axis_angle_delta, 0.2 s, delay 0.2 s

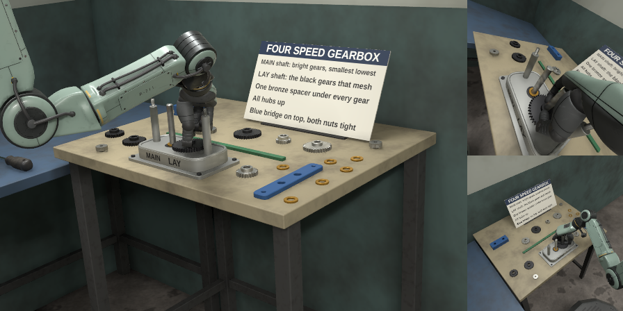R 516 -30 47, -8 9 -99, 77 63 0, 9, tips 22 37 129, 23 76 131, 8 54 76, -13 51 67. Base. Camera -426 -1104 494, 67 67 -32, 69 -72 -6

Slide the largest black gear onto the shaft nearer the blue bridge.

position: 0.0 0.0 1.0; rotation: -0.78 -0.62 0.06 0.1; gripper: 1.2; thumb: 0.0 -0.2 0.0; index: 0.0 0.2 0.0; middle: 0.0 0.0 0.0; ring: 0.0 0.0 0.0
base: 0.0 0.0 0.0
